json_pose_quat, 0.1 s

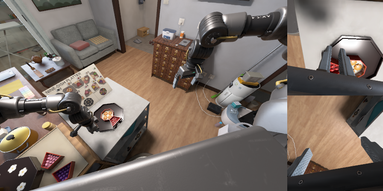R 454 -343 364, 0 0 -100, 0 100 0, 110. L 408 238 128, 1 0 -100, 86 51 1, 17. Base. Head -14 52. Camera 123 -17 770, 60 -15 -79, -24 -97 0
{"right": {"position": [0.454, -0.343, 0.364], "rotation": [0.001, 0.000, -1.000, 0.000], "gripper": 0.110}, "left": {"position": [0.408, 0.238, 0.128], "rotation": [0.002, 0.496, 0.868, 0.002], "gripper": 0.017}, "base": [0.000, 0.000, 0.000], "head": [-0.240, 0.911]}

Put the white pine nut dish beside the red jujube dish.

{"right": {"position": [0.454, -0.344, 0.364]}, "left": {"position": [0.380, 0.298, 0.151], "rotation": [-0.002, 0.563, 0.827, 0.001]}, "base": [0.000, 0.000, -0.001]}
